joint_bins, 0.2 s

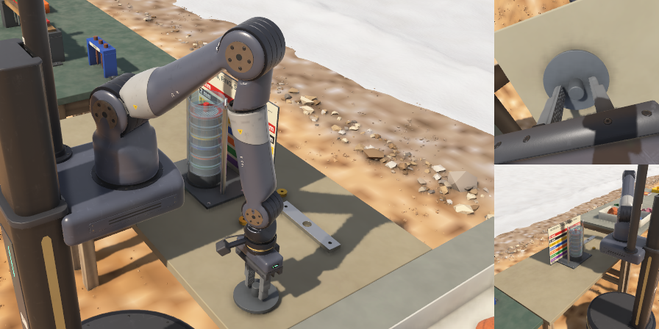R joints 65 62 105 1 13 -66, 212 -319 35, 0 0 -100, -1 100 0, 40. Torso joints 580. Base. Camera -413 -1075 975, 51 67 -53, 81 -58 5

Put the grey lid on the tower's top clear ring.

128 131 127 128 126 128 92 128 128 128 128
